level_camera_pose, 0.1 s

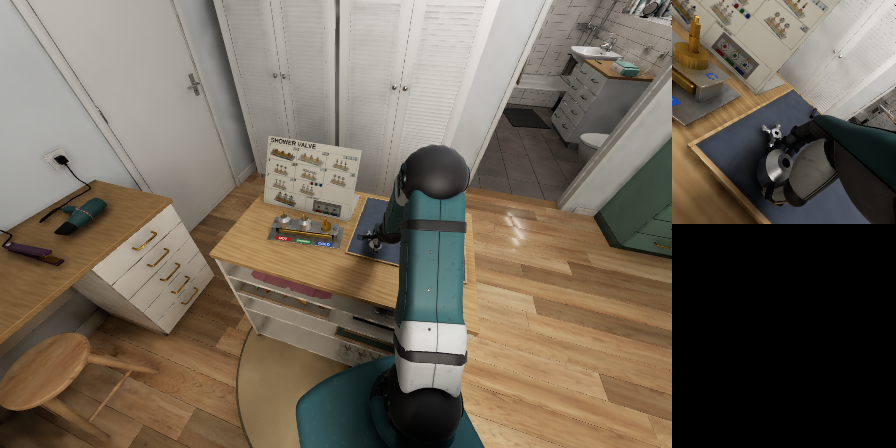R 148 741 626, -9 100 2, 19 -1 98, 44, tips 15 16 124, 24 75 125, 7 76 125. Base. Head -16 46. Camera 775, 0 71 71, 100 0 0
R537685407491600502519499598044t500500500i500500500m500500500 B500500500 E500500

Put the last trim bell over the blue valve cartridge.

R535677406490600502518499598029t501511499i499494499m500493499
